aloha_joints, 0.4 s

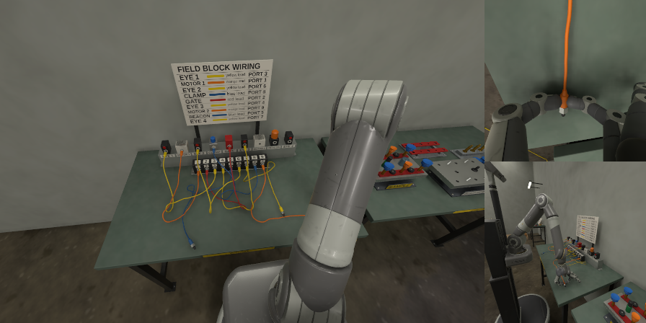R joints 24 35 -24 129 49 21 -92, 371 -310 4, 11 -7 -99, 98 -14 12, 7, tips 0 -18 157, 30 121 160, 0 12 159, -30 121 160. Torso joints 796. Base. Head -8 47. Camera 19 145 815, 67 -9 -73, -14 -99 0
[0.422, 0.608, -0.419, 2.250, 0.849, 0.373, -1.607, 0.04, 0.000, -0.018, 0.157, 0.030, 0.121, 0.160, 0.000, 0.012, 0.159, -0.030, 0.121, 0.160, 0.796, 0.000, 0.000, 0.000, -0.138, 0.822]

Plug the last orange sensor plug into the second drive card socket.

[0.425, 0.608, -0.416, 2.251, 0.853, 0.371, -1.610, 0.00, 0.000, -0.005, 0.150, 0.030, 0.109, 0.170, 0.000, -0.009, 0.147, -0.030, 0.108, 0.169, 0.796, 0.000, 0.000, 0.000, -0.138, 0.822]
